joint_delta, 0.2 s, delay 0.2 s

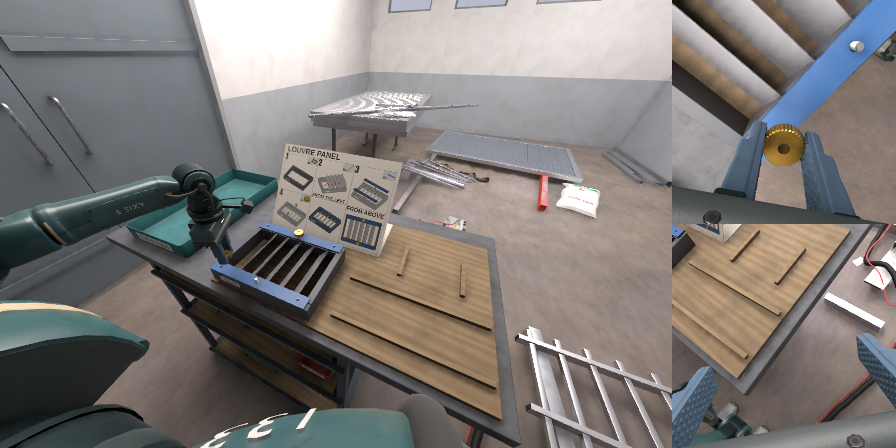R joints -7 55 51 123 -81 100 -19, 348 -391 289, 53 48 -70, 64 -77 -5, 110. L joints 57 78 -59 103 -97 90 -44, 408 429 125, 0 0 -100, -92 -38 -1, 28. Torso joints 457. Base. Camera 111 28 538, 75 26 -61, 32 -95 0

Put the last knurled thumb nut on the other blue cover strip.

L496497508542505511721472 B500500500
